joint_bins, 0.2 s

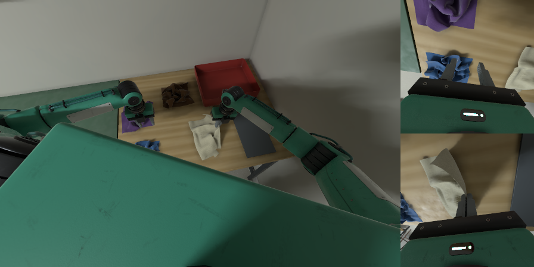R joints 50 9 -74 77 59 -82 33, 541 66 85, -10 17 -98, 48 -85 -20, 2. L joints 12 66 -37 118 58 -82 70, 413 390 130, -1 1 -100, 49 -87 -1, 50. Torso joints 788. Base. Head 18 62. Camera 116 22 779, 44 14 -88, 31 -95 0

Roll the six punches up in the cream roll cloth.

128 132 133 131 135 128 124 0 128 128 128 128 128 128 128 116 128 128 128 128 128 128
